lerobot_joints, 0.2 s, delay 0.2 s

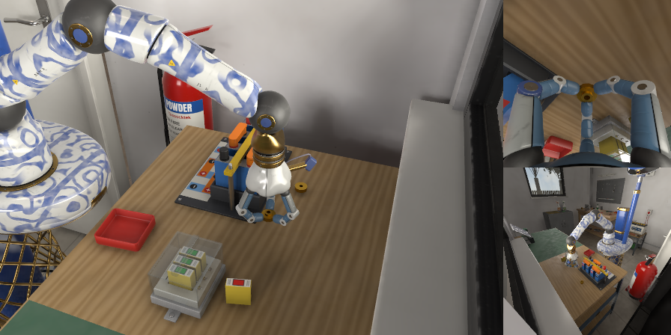R joints -2 49 7 73 -6 57 88, 635 60 48, 2 0 -100, 19 -98 0, 24, tips 0 -21 132, 17 9 132, -17 9 131. Torso joints 482. Base. Camera 825 -585 692, -26 75 -61, 94 33 0
{"j1.pos": -2.2, "j2.pos": 48.8, "j3.pos": 6.6, "j4.pos": 72.8, "j5.pos": -6.0, "j6.pos": 57.5, "j7.pos": 88.5, "grip.pos": 17, "thumb_x.pos": 0.0, "thumb_y.pos": -20.9, "thumb_z.pos": 131.6, "index_x.pos": 17.4, "index_y.pos": 9.2, "index_z.pos": 131.8, "middle_x.pos": -17.2, "middle_y.pos": 9.5, "middle_z.pos": 131.5, "t1.pos": 482.1, "forward.pos": 0.0, "left.pos": 0.0, "turn_left.pos": 0.0}

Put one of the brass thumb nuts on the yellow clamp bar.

{"j1.pos": 2.5, "j2.pos": 28.6, "j3.pos": 13.4, "j4.pos": 93.1, "j5.pos": -9.1, "j6.pos": 49.8, "j7.pos": 65.2, "grip.pos": 7, "thumb_x.pos": 0.0, "thumb_y.pos": -17.9, "thumb_z.pos": 130.5, "index_x.pos": 10.4, "index_y.pos": 7.2, "index_z.pos": 128.8, "middle_x.pos": -10.6, "middle_y.pos": 6.6, "middle_z.pos": 128.2, "t1.pos": 482.1, "forward.pos": 0.0, "left.pos": 0.1, "turn_left.pos": 0.0}
